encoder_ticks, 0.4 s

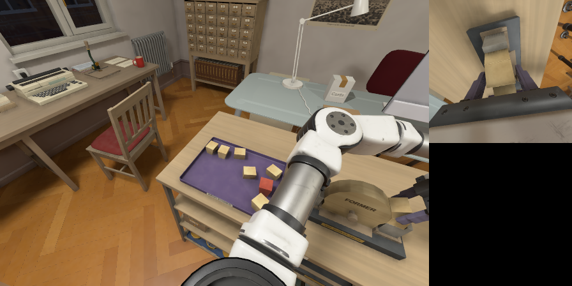R joints 16 105 101 77 76 98 13, 612 -431 142, 6 25 -97, -97 22 0, 63. Torso joints 620. Base. Camera 250 22 617, 70 19 -68, 26 -97 0
2227,3244,3194,2921,2912,3164,2195,63,620,0,0,2048

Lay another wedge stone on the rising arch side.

2183,3283,3161,2954,2888,3187,2209,63,621,0,0,2048
